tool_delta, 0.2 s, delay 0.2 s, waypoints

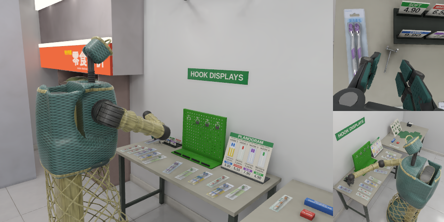R -95 725 2217, 31 94 15, 45 0 -89, 45. Base. Camera 798, 0 21 98, 100 -2 0

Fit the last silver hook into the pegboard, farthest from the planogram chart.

R500501509501501499472 B500500500
